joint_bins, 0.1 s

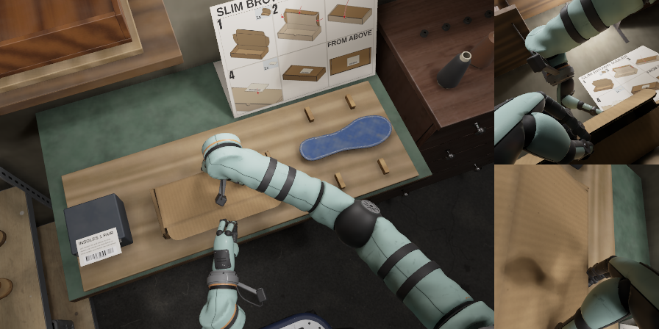R joints 75 6 -37 55 72 -112 38, 576 14 70, -17 -41 -89, 71 58 -40, 81, tips 12 -3 105, 10 98 99, 1 88 105. L joints 9 18 -35 124 -15 -45 68, 460 42 78, 65 -42 -63, -70 0 -72, 0, tips 13 -30 105, 17 -40 103, 4 -35 98. Torso joints 257. Base. Camera 244 88 993, 35 -13 -93, -36 -93 0

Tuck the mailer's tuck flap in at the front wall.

128 128 128 129 128 127 129 215 128 128 128 128 128 128 128 128 128 127 126 129 125 121 135 129 39 128 128 128 128 127 128 128 126 128 128 128 128 128
